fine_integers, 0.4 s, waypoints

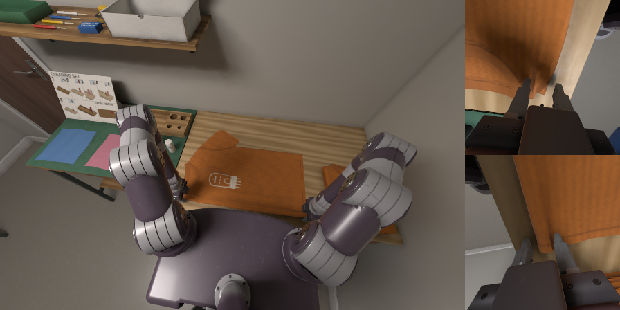R 256 -315 830, -1 0 -100, 100 -1 -1, 40. L 260 304 831, -1 0 -100, -100 1 1, 40. Base. Camera 11 10 1687, 53 8 -85, 15 -99 0
25589,-31459,82970,-22268,-22046,36,3969,26040,30363,83076,22095,-22266,-49,4049,0,0,0

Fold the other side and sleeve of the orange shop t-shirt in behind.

23066,-31420,85309,-22265,-22045,53,5958,23589,30349,85397,22133,-22300,9,6039,-19,-25,0
